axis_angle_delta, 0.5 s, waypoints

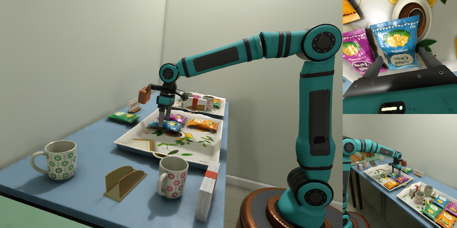R 729 16 40, 2 -1 -100, 2 100 0, 97. Camera 506 887 366, 21 -93 -31, -96 -25 11

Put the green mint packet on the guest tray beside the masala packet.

position: 11.5 -0.5 3.4; rotation: -0.05 -1.00 -0.07 23.9; gripper: 10.8
